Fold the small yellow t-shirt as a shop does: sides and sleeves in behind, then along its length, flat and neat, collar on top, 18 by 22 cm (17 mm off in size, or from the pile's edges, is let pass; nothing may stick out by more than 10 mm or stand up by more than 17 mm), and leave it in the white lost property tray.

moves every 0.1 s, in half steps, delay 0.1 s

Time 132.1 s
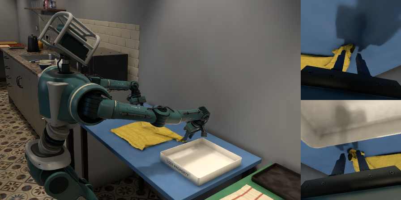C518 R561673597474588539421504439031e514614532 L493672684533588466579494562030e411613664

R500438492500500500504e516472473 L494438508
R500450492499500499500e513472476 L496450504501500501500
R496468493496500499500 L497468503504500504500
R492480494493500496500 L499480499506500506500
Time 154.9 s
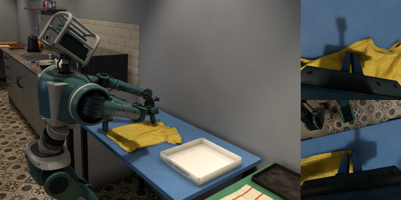C518 R438679619501600500438500578009e489625564 L514677658525596511561494421006e427607653

R507504490500502500495
hold
R503504497
hold
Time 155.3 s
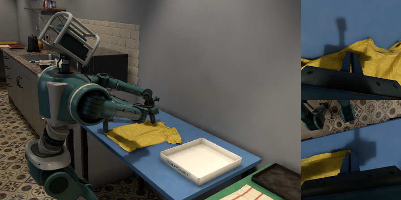C518 R438679617501600500438500579003e490625563 L514677658525596511561493421006e427607653

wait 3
L501504501500500497500
L504502504
L508502509501500496500
L513502510501500496500
L514500511503500494500
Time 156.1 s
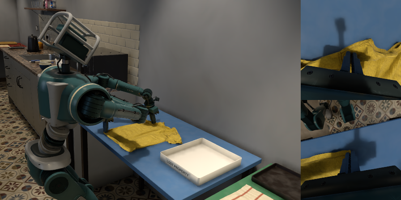C518 R438679617501600500438500579003e490625563 L515677658527596512561493421006e426607653

L514500514502500493500
L513498516503500492500
L511498514502500493500
L513498513503500494500
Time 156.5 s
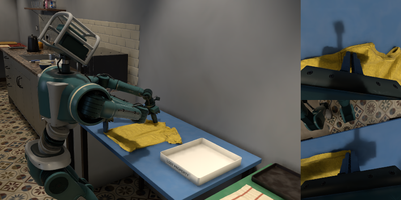C518 R438679617501600500438500579003e490625563 L517676661531594513560491421006e427608653

L511500509501500496500
L508500506
L504500504500500497500
hold
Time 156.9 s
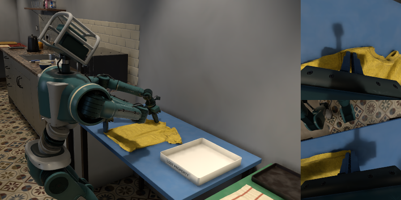C518 R438679617501600500438500579003e490625563 L519676663534593514560490420006e427608652

hold
hold
L500494500501500501500
L497486500500500503504
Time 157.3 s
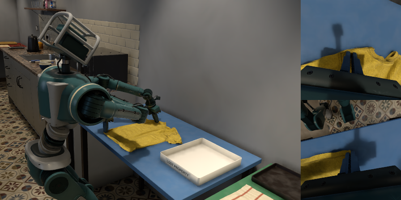C518 R439679617501600500438500579003e490625563 L520676663535593514560490421006e427608652

L496476499497500506500
L490468501497500508505
L484464501497500511500
L476464504496500513505
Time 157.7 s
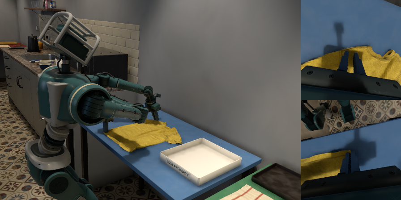C518 R439679617500600500438500579003e490625563 L518671663531594513560492421014e427606653

L465472509493500515500
L453476518493500515506
L442482526493500518500
R501504499 L436486532493500518506
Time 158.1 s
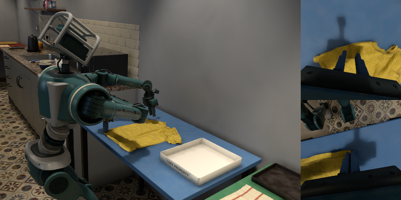C518 R439679617500600500438500579003e490625563 L510665666521597509561495421025e425602655

L435492530493500518500
L436496529491500517508
L440502528493500515500
L447508526494500514504
